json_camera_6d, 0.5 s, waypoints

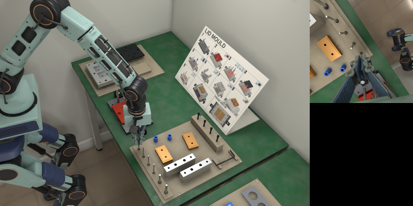R -65 146 1217, -1 69 73, -99 11 -11, 4. Base. Camera 1059, 1 -68 -73
{"arm": {"position": [-0.065, 0.146, 1.217], "rotation": [0.156, 0.720, -0.676, -0.988, 0.108, -0.112], "gripper": 0.004}, "base": [0.000, 0.000, 0.000]}

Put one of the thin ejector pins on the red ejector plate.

{"arm": {"position": [-0.065, 0.070, 1.149], "rotation": [0.156, 0.720, -0.676, -0.988, 0.109, -0.112], "gripper": 0.000}, "base": [0.000, 0.000, 0.000]}
